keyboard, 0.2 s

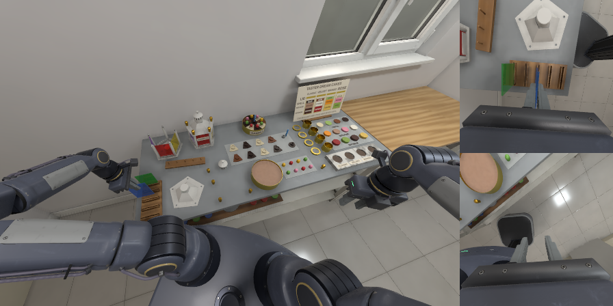R 379 474 172, 0 100 0, 97 0 -24, 35. L -412 628 301, 16 99 5, 27 0 -96, 3. Base. Head 14 52. Camera 788, 0 79 62, 100 0 0

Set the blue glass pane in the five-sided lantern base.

L> a31 r43 w18 x3
